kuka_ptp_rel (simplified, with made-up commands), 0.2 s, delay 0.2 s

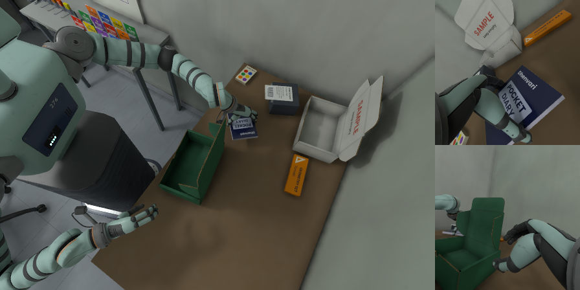R joints 1 41 -1 140 59 -41 47, 429 -164 922, 35 73 -58, 85 1 52, 41, tips 13 13 104, 18 66 105, 4 66 106. L joints 62 43 -37 86 60 -101 92, 655 235 841, 2 0 -100, -93 -36 -2, 81, tips 13 14 101, 18 -94 102, 3 -93 103. Torso joints 178. Base. Camera 648 -224 1574, -8 42 -90, 98 21 1

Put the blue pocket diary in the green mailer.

R: GRIP(41.4)
L: PTP_REL {A1 -6.01, A2 7.60, A3 3.91, A4 11.17, A5 4.86, A6 2.41, A7 -4.09}
L: GRIP(79.8)
